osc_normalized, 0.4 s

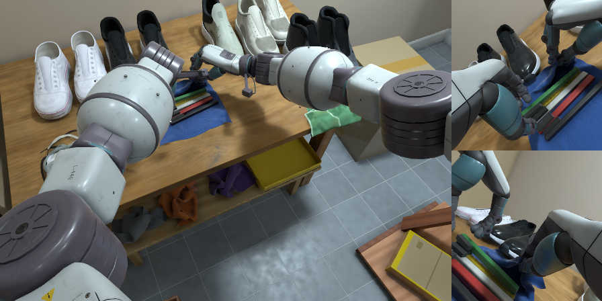R 1021 -23 816, 44 48 -76, 65 41 64, 0, tips 21 47 155, 30 62 155, 6 60 155. L 951 99 825, 2 7 -100, -99 12 -1, 35, tips 21 -30 153, 30 -85 155, 6 -86 155. Base. Camera 310 221 1495, 50 -25 -83, -43 -90 1

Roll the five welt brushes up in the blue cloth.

[0.000, 0.000, 0.000, 0.000, 0.000, 0.000, 1.00, 0.000, 0.000, 0.000, 0.000, 0.000, 0.000, 0.000, 0.000, 0.000, -0.129, 0.003, -0.013, -0.050, -0.005, -0.390, 0.41, 0.000, 0.000, 0.000, 0.000, 0.000, 0.000, 0.000, 0.000, 0.000, 0.000, 0.000, 0.000]
